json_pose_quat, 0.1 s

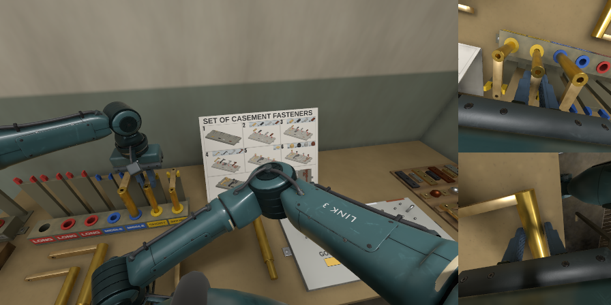R 235 145 15, -1 0 -100, -100 -1 1, 35. L 507 155 158, 0 0 -100, 0 100 0, 15. Base. Camera 114 -14 570, 76 -12 -64, -16 -99 0
{"right": {"position": [0.235, 0.145, 0.015], "rotation": [0.002, 0.712, -0.702, -0.003], "gripper": 0.035}, "left": {"position": [0.507, 0.155, 0.158], "rotation": [0.000, -0.002, 1.000, 0.000], "gripper": 0.015}, "base": [0.000, 0.000, 0.000]}

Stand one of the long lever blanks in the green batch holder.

{"right": {"position": [0.236, 0.146, 0.013], "rotation": [0.002, 0.712, -0.702, -0.002], "gripper": 0.000}, "left": {"position": [0.506, 0.155, 0.153], "gripper": 0.000}}
